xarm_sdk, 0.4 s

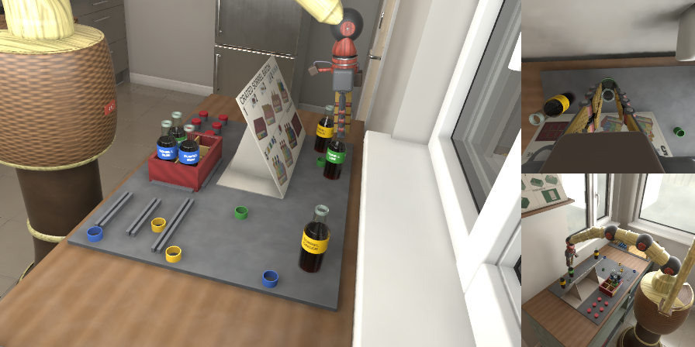R 875 21 175, 15 -1 -99, -10 -100 -1, 26. Base. Camera 747 -1034 649, -7 84 -53, 99 14 9
arm.set_servo_cartesian([875.4, 20.6, 174.7, -179.6, -8.8, -5.5])
arm.set_gripper_position(165)
base.move(0.0, 0.0, 0.0)

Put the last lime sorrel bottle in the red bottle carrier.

arm.set_servo_cartesian([863.5, 18.0, 211.6, -179.7, -8.8, -5.5])
arm.set_gripper_position(8)
